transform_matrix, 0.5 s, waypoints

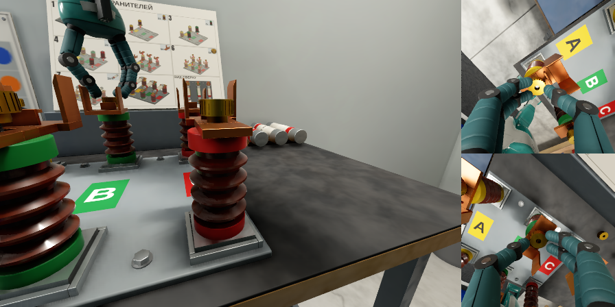R 597 -5 158, 0 -1 -100, 47 -88 1, 24, tips 0 -22 145, 12 19 146, -12 20 147. L 376 179 152, -1 0 -100, 69 -72 0, 16, tips 0 17 145, 12 -17 146, -12 -16 146. Base. Camera 179 -43 142, 85 -44 -29, -46 -89 0
right matrix: 0.881 0.473 0.003 0.597 0.473 -0.881 -0.005 -0.005 0.001 0.006 -1.000 0.158; gripper: 0.024; thumb: 0.000 -0.022 0.145; index: 0.012 0.019 0.146; middle: -0.012 0.020 0.147
left matrix: 0.725 0.689 -0.005 0.376 0.689 -0.725 -0.002 0.179 -0.005 -0.002 -1.000 0.152; gripper: 0.016; thumb: 0.000 0.017 0.145; index: 0.012 -0.017 0.146; middle: -0.012 -0.016 0.146
base: 0.000 0.000 0.000

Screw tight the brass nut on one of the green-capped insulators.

right matrix: -0.073 0.997 0.001 0.596 0.997 0.073 -0.010 -0.005 -0.010 0.000 -1.000 0.153; gripper: 0.018; thumb: 0.000 -0.018 0.145; index: 0.012 0.017 0.146; middle: -0.012 0.017 0.147
left matrix: 0.997 0.071 -0.008 0.375 0.071 -0.997 0.001 0.178 -0.008 -0.001 -1.000 0.153; thumb: 0.000 0.018 0.145; index: 0.012 -0.018 0.146; middle: -0.012 -0.017 0.146
